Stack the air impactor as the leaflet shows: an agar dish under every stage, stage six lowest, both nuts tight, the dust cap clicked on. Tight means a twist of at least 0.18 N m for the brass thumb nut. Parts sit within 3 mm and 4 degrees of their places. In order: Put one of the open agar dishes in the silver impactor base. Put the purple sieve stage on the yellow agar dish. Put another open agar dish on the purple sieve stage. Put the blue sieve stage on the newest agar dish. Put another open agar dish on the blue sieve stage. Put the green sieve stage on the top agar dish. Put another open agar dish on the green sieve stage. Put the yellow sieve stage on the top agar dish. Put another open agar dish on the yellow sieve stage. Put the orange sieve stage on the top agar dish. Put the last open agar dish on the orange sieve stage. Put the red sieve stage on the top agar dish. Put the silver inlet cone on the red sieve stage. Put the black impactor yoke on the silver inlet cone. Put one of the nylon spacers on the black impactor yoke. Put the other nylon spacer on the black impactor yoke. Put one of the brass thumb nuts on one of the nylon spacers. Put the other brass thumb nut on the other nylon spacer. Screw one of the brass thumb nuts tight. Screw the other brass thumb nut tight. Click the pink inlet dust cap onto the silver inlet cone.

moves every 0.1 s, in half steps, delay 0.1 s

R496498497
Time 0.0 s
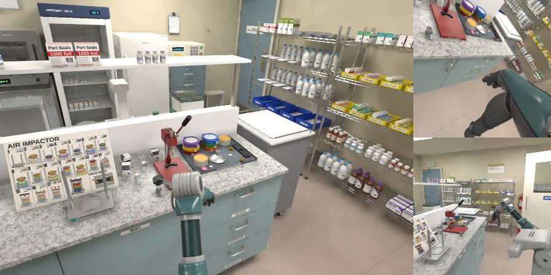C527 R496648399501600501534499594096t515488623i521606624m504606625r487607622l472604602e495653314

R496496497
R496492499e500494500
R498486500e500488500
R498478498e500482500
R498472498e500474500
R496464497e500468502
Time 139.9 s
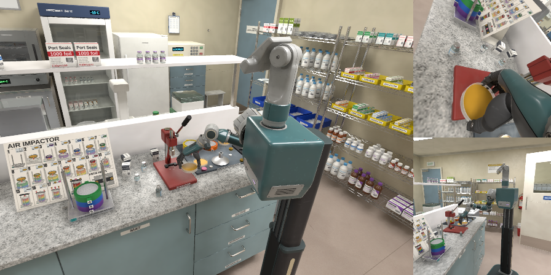C527 R477674503500600500400500494080t516500625i521594626m504595625r487589621l472591609e581645503

R398496410499490501500e386518548
R398494412e377524531
R400490411500504500500e367532510
R401484407500510500500e363534489
R404480407500518500500e361534468
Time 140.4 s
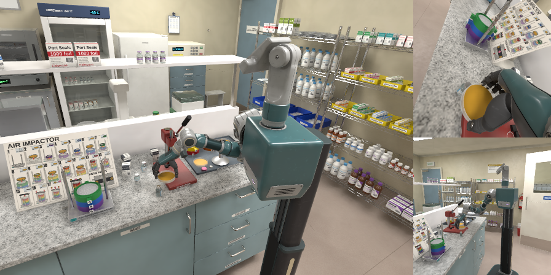C527 R451672480501600500400501493080t516500625i521594626m504595625r487589621l472591609e547652509

R408478405500524500500e362534447
R409474404500530503500e363532426
R412470401500534503500e369524409
R415468401501536501500
R415468401501536501500
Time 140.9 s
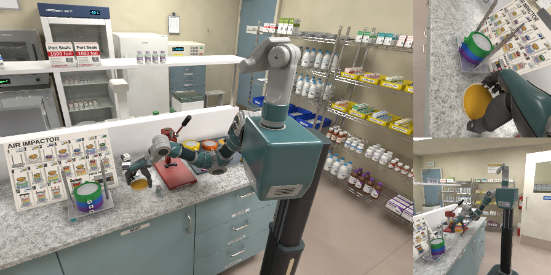C527 R428666458500600500402500518080t516500625i521594626m504595625r487589621l472591609e517659494

R416470399501538501500
R418470401500538500500
R418470404499540501500t499517500m501493500
R415472415500540503500
R414478445501536501500
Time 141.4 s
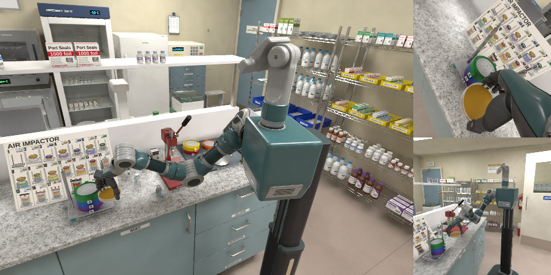C527 R403658430500600500416501555080t515500624i521595626m504595625r487589621l472591609e484650457

R415484481501528501500
R421492532500518503500
R429500570499510501500
R440508590499506501500
R452514584
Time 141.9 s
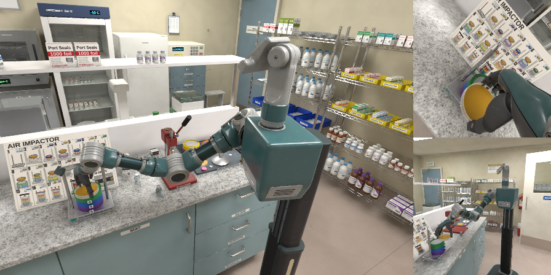C527 R382656439501600500427500568080t515500624i521595626m504595625r487589621l472591609e473638453

R467520568
R477522550
R489520528
R496516513
R501510504
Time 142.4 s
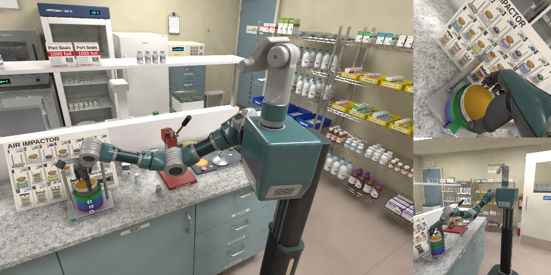C527 R376661450500600500426500568080t515500624i521595626m504595625r487589621l472591609e472636457

hold
hold
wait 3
R506498500
hold
R506498500
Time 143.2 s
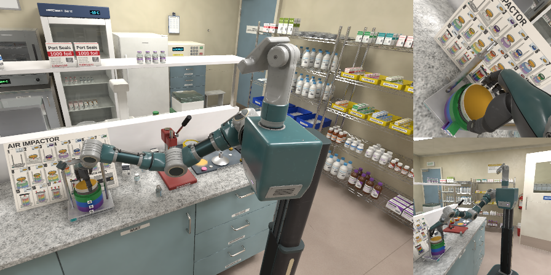C527 R376662451500600500427500568080t515500624i521595626m504595625r487589621l472591609e472637458

hold
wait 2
R503502497
R501506496
R501508496e496496504
R503506497
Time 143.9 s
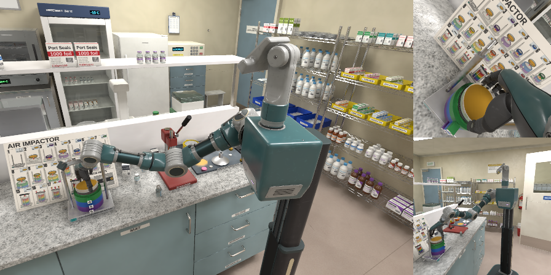C527 R376663451500600500427500568080t515500624i521595626m504595625r487589621l472591609e472637458

R503506500
R503506497
R503506497
R503506497
R504508499
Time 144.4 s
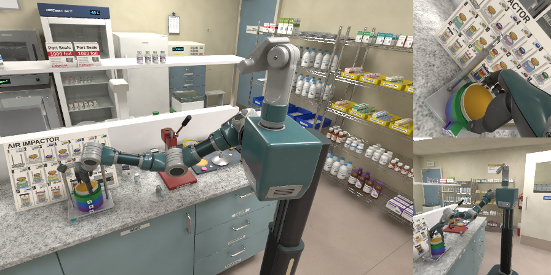C527 R376665451500600500427500568080t515500624i521595626m504595625r487589621l472591609e472637459

R504506499t501516501i499491501
R504498499
hold
R501498499
hold
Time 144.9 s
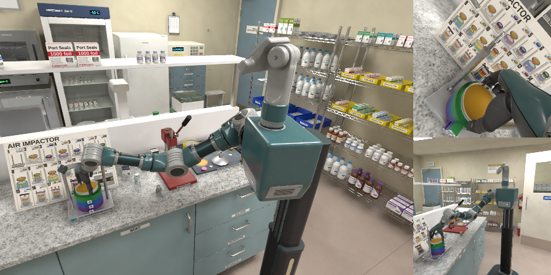C527 R376666451500600500426500568080t516500624i520594626m504595625r487589621l472591609e473638459

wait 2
Rt500514501i500493501m500494500
Rt500506500i500497500m500497500r500499500
Rt500499500i500501500m500501500r500501500
Rt500499500l500501500
Rt500499500i500502500m500502500r500502500l500502499
Rt500498500i500502500m500502500r500503500l500503499
Rt500495500i500504500m500505500r500506500l500505498
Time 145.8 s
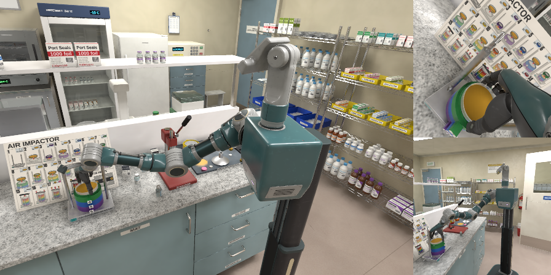C527 R376666451500600500427500568084t515497624i521597626m504597625r487591621l472591609e473638459

Rt500491499i500509498m500510500r500512500l500512494
Rt500487496i500514495m500514497r500517497l500516491
Rt500485493i500517491m500514494r500519494l500518489
Rt500483491i500517490m500513492r501517492l498518486
Rt499485490i500515489m500512491r500516490
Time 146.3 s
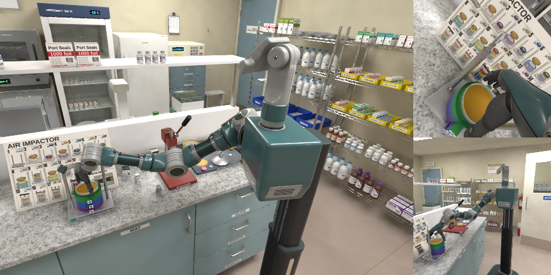C527 R376666451500600500426500568096t516484621i521611621m504611622r487609619l473607601e473638459

Rt498490493i500509493m500511492r500512492
Rt500495496m500508495
Rt500498498l499504496
hold
R504496499
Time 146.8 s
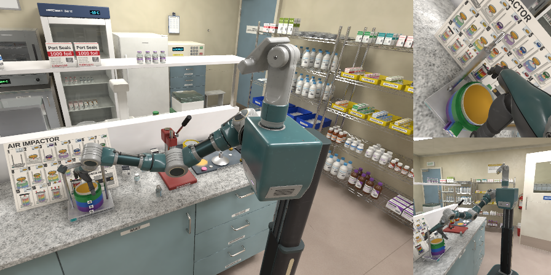C527 R376666451500600500426500568096t515468611i521625611m504626612r487626608l471617593e473638459

R504488496l499504496
R506474494
R515456476l499504496
R529444453
R546452422
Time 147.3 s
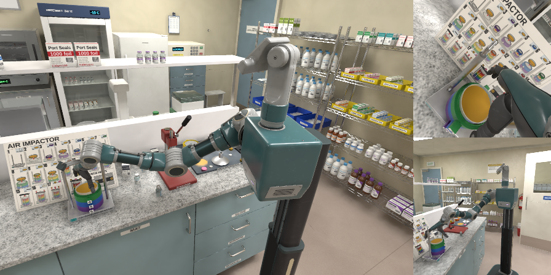C527 R377661449500600500427500568096t515468610i521625610m504626612r487626608l470621588e472637458

R559470402
R574490407501496499500
R582500432501492499500
R592514480499486499500
R598524528499482499500e560562559
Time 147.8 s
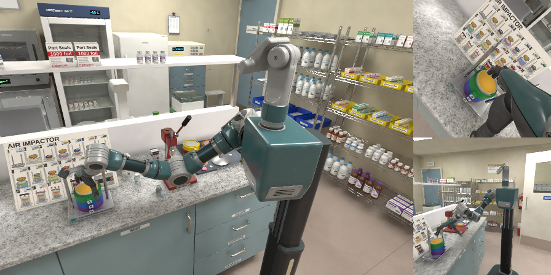C527 R393654428499600500425499566096t515468610i521625610m504626612r487626608l470622587e477643450

R599530568500480497500e571560588
R593532588500482497500
R591532596500488497500
R591532596
R591530596501504499500
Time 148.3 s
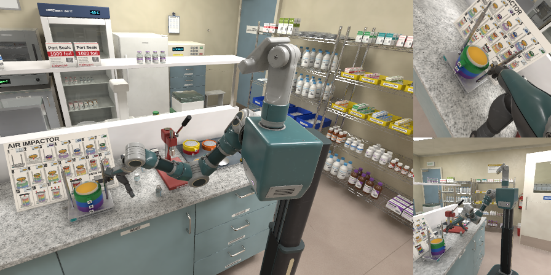C527 R420663447500600499416500554096t515468610i521625610m504626612r487626608l470622587e502660475

R591528596500512500500
R592526595500522500500
R593526596500530497500e598508554
R593524596500532497500e600500549
R593520596501530499500
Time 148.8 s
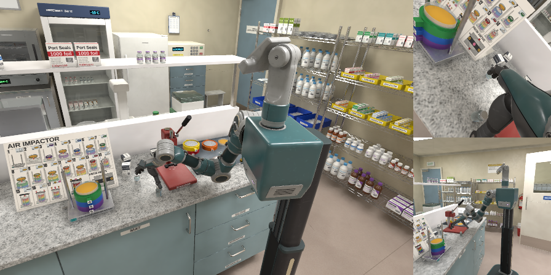C527 R441669470500600499424501565096t515468610i521625610m504626612r487626608l470622587e523664488

R595514595501526499500
R595510595501522499500
R595508595501518499500
R596504596501516499500
R591500599501510499500
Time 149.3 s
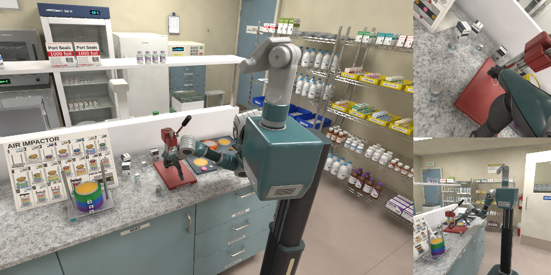C527 R468673498500600498441501581096t515468610i521625610m504626612r487626608l470622587e560659496

R584498603e610456507
R570496612501498499500e593452510
R554494619501490501500e572450515
R533490627501482501500
R516486630501476501500
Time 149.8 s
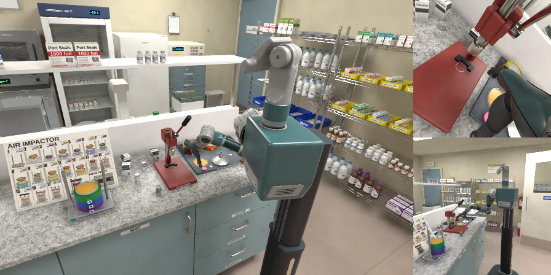C527 R486673524501600498440502580096t515468610i521625610m504626612r487626608l470622587e580650498

R499484630501468501500
R486486629501464501500
R476488628501462501500
R474492625501462501500
R475500612503464500500
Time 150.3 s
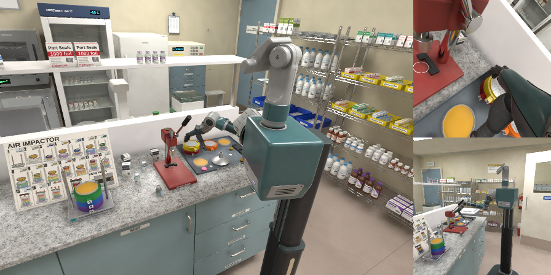C527 R486669559501600498419502559096t515468610i521625610m504626612r487626608l470622587e579637512

R477512595503468500500
R483526570501476501500
R489534545501484501500
R495532523
R499524507501498499500
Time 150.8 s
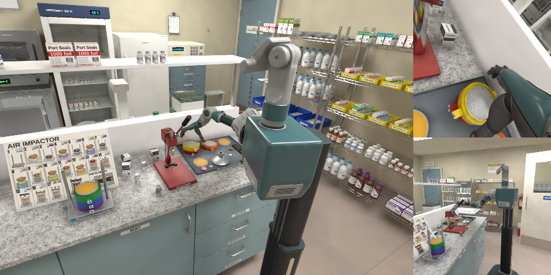C527 R481674583501600499407501537096t515468610i521625610m504626612r487626608l470622587e567631523

R499514499
hold
R500500497
hold
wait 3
R497500494
